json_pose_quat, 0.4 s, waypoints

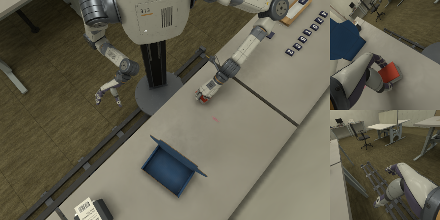R 291 -317 115, 64 -27 -72, -39 -92 0, 96, tips 15 -12 123, 21 106 124, 4 106 125, -13 107 122, -28 104 102. L 343 187 40, 0 0 -100, -32 95 0, 56, tips 15 -10 124, 23 -81 125, 6 -81 126, -10 -43 56, -22 -42 51. Base. Camera 712 -118 1013, -33 7 -94, 26 96 -2
{"right": {"position": [0.291, -0.317, 0.115], "rotation": [0.074, 0.909, -0.182, 0.367], "gripper": 0.096, "thumb": [0.015, -0.012, 0.123], "index": [0.021, 0.106, 0.124], "middle": [0.004, 0.106, 0.125], "ring": [-0.013, 0.107, 0.122], "little": [-0.028, 0.104, 0.102]}, "left": {"position": [0.343, 0.187, 0.040], "rotation": [0.001, -0.162, 0.987, 0.001], "gripper": 0.056, "thumb": [0.015, -0.010, 0.124], "index": [0.023, -0.081, 0.125], "middle": [0.006, -0.081, 0.126], "ring": [-0.010, -0.043, 0.056], "little": [-0.022, -0.042, 0.051]}, "base": [0.000, 0.000, 0.000]}

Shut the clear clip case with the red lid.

{"right": {"position": [0.290, -0.317, 0.115]}, "left": {"position": [0.343, 0.189, 0.062], "gripper": 0.058, "index": [0.023, -0.082, 0.125], "middle": [0.006, -0.083, 0.126], "ring": [-0.010, -0.041, 0.061], "little": [-0.021, -0.040, 0.055]}}
